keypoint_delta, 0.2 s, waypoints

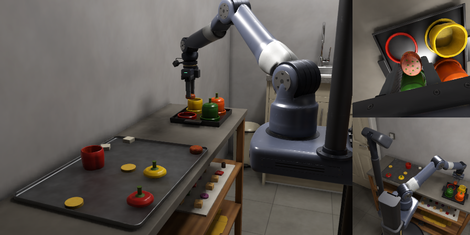R 57 336 1546, 0 100 -1, 38 1 92, 39. Base. Camera 461, -1 28 96, 100 3 0

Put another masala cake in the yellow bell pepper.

R525510574501501506499499498 B500500500
